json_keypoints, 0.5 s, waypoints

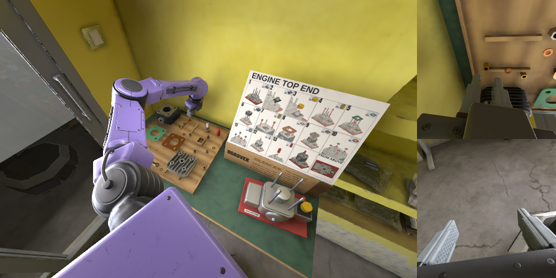R -100 -287 486, -82 0 -57, 0 100 0, 94. L 495 635 900, -4 33 -94, -99 -12 1, 21. Base. Head 48 50. Camera 103 57 1489, 43 47 -77, 74 -68 0
{"right": {"points": [-1.8, -286.7, 554.7, -100.4, -343.7, 486.3, -100.4, -229.7, 486.4]}, "left": {"points": [500.2, 595.3, 1012.7, 474.6, 632.5, 899.7, 515.3, 637.4, 899.4]}, "base": [0.0, 0.0, 0.000], "head": [0.829, 0.872]}

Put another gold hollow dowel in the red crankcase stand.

{"right": {"points": [-2.2, -287.0, 554.6, -100.7, -343.9, 486.1, -100.8, -229.9, 486.2]}, "left": {"points": [502.8, 604.5, 992.6, 477.0, 642.1, 879.7, 517.7, 647.3, 879.6]}}
